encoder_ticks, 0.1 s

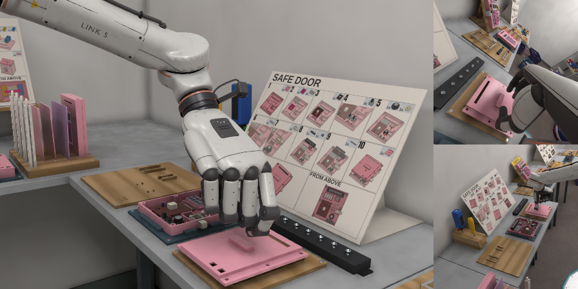R joints 67 14 99 -62 78 76, 165 -564 51, 1 0 -100, -84 -54 -1, 28, tips 23 32 155, 23 101 156, 9 62 105, -14 57 94, -31 56 85. Torso joints 285. Base. Camera -509 -517 362, 97 -2 -25, -2 -100 1
2807,2208,3180,1340,2933,2910,28,23,32,155,23,101,156,9,62,105,-14,57,94,-31,56,85,285,0,0,2048

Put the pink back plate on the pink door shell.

2809,2224,3180,1341,2914,2926,28,23,32,155,23,101,156,9,62,106,-14,57,94,-31,56,84,285,0,0,2048
